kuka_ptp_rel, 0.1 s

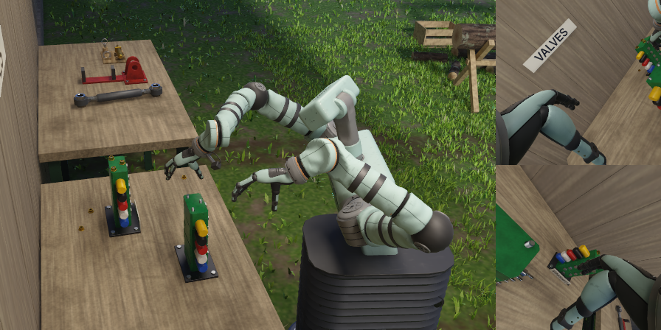R joints 134 36 -89 82 114 -110 103, 606 -17 233, 0 -31 -95, 100 -2 1, 81, tips 13 -11 103, 21 89 104, 5 90 106. L joints 81 136 -24 118 136 -73 49, 421 364 399, 33 0 -94, -94 0 -33, 81, tips 13 11 103, 20 -88 105, 5 -90 105. Torso joints 121. Base. Camera 519 1482 1157, -6 -86 -51, -100 4 4

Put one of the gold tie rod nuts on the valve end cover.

R: PTP_REL {A1 -1.17, A2 2.66, A3 -0.93, A4 1.57, A5 -0.31, A6 0.55, A7 1.50}
L: PTP_REL {A1 0.09, A2 0.02, A3 -0.12, A4 0.00, A5 0.01, A6 0.02, A7 -0.07}
